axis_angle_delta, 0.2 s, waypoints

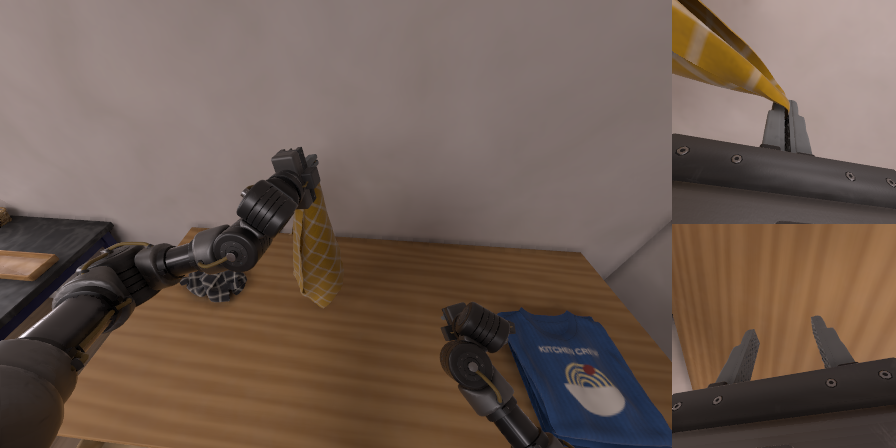R 504 -258 971, 42 -7 -91, -86 -35 -37, 59. L 654 128 1371, 98 -15 -9, 12 23 97, 2. Base. Head 7 41. Camera 134 10 1649, 75 9 -66, 12 -99 0

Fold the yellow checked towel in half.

right position: 0.0 0.0 0.0
left position: 0.0 0.0 0.0; rotation: -0.36 -0.89 0.27 0.1; gripper: 0.1
base: 0.0 0.0 0.0
